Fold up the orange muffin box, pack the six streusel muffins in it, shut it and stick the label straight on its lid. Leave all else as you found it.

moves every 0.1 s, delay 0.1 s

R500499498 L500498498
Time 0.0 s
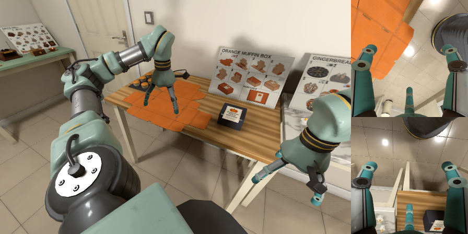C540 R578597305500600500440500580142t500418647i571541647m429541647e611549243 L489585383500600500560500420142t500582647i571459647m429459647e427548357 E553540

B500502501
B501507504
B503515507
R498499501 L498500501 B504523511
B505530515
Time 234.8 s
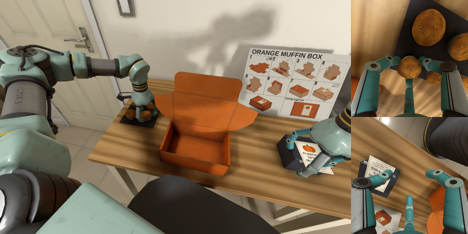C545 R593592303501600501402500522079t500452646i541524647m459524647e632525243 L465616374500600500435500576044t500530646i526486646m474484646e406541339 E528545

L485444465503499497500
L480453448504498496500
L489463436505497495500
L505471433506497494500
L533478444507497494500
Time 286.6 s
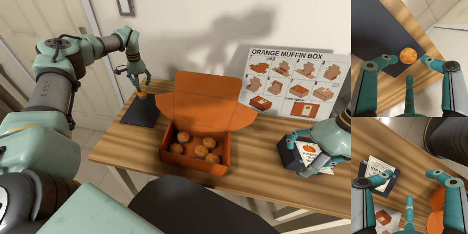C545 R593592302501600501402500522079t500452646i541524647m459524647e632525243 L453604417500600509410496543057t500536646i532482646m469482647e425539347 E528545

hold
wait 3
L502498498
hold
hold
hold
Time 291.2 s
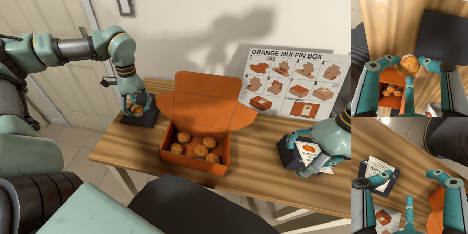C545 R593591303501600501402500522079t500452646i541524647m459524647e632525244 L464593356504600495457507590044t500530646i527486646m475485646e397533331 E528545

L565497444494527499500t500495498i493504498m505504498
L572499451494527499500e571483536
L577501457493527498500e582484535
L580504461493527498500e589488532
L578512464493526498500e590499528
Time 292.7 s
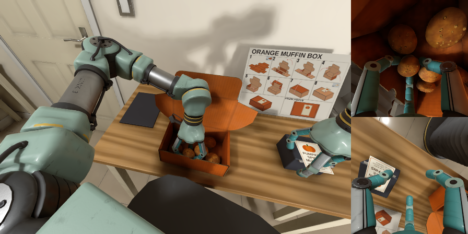C545 R593591303500600501402500522079t500452646i541524647m459524647e631525243 L513618322497598479522521595043t500530646i527486646m475486646e449540352 E528545

hold
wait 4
L499499500
L498499500
hold
hold
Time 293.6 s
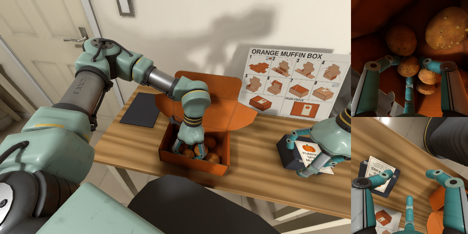C545 R593592303500600501402500522079t500452646i541524647m459524647e631525243 L513618323497598479522521595043t500530646i526486646m475486646e449540352 E528545

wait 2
Lt500498499i497502499m502502499
Lt500501500i499500500m501500500
Lt500501500i501499500m499499500
Lt500502500i503499500m498498500
Lt500503500i503498500m497498500
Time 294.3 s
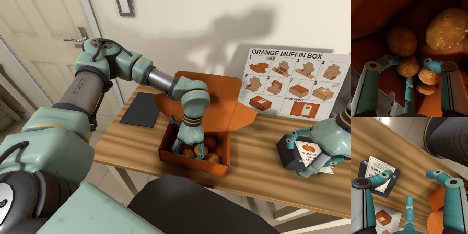C545 R593592303500600501402500522079t500452646i541524647m459524647e631525243 L513618323497598479522521595046t500531646i528485646m474485646e449540352 E528545

Lt500503500
hold
hold
L500494499
L500484499
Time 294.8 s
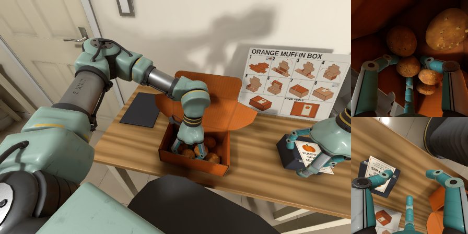C545 R593591303500600501402500522079t500452646i541524647m459524647e631525243 L513618323497598479522521595052t500534646i530483646m471484646e449540352 E528545

L500468499
L499453499
L499442499t500501500m498499500
L499437499i501499500
L498442499501494501500t500501501
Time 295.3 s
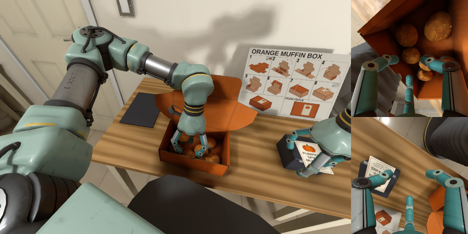C545 R593591303500600501402500522079t500452646i541524647m459524647e631525243 L513604323498598479522521595053t500535646i530483646m470483646e447533351 E528545

L495454498503483502500t500501501e491469491
L492466498505472502500m499499501e487477492
L490473498507465503500
L489476498508463503500i500499501
L489477498508462503500
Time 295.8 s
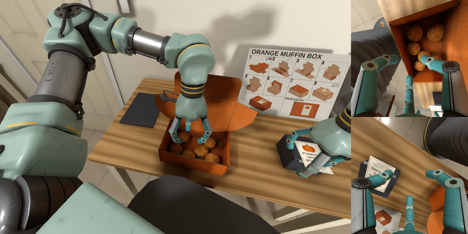C545 R593592303500600501402500522079t500452646i541524647m459524647e631525243 L510588323501599486489514598056t500536647i531482646m468482647e442521347 E528545

L489478498507462503500
L489478498507461503500
L489478499507461503500
L489478498508461504500
L491481498506468503500
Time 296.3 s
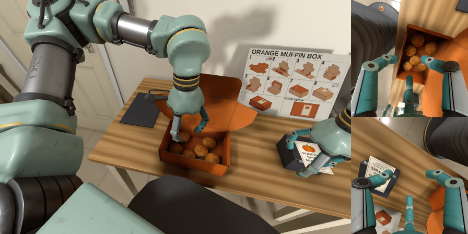C545 R593592303500600501402500522079t500452646i541524647m459524647e632525244 L507580323502600495445505583057t500536647i531482647m468482647e439516345 E528545

L494487498504479502500
hold
hold
hold
hold
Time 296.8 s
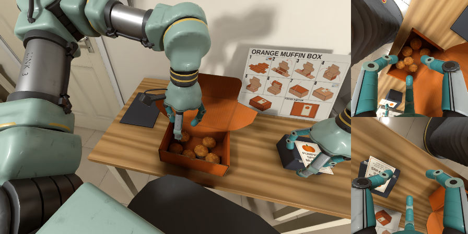C545 R593592303500600501402500522079t500452646i541524647m459524647e632525244 L505577323500600500427500568057t500536647i531482647m468482647e438512343 E528545

L500499499
hold
hold
R499498499
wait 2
B496501505
R499499499 B485502519
B471504538
B459505553
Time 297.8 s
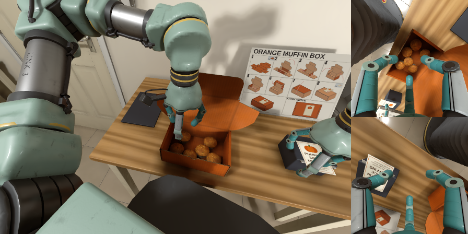C546 R592592302500600501402500522079t500452646i541524647m459524647e628525242 L504577322499600499427500568057t500536647i531482647m468482647e433512339 E528545

B454506558
R496497498 B457506554
B468505541
B483502522
hold
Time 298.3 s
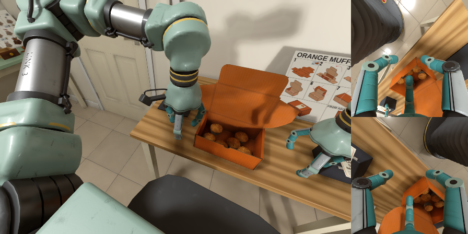C545 R594591304501600502402501521079t500452646i541524647m459524647e634525246 L506576323501600500427500568057t500536647i531482647m468482647e440513345 E528545

hold
hold
hold
hold
hold
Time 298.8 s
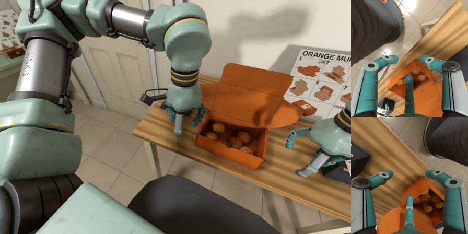C545 R592592302500600501402500521079t500452646i541524647m459524647e631525243 L505577322500600500427500568057t500536647i531482647m468482647e437512342 E528545

hold
hold
hold
hold
hold
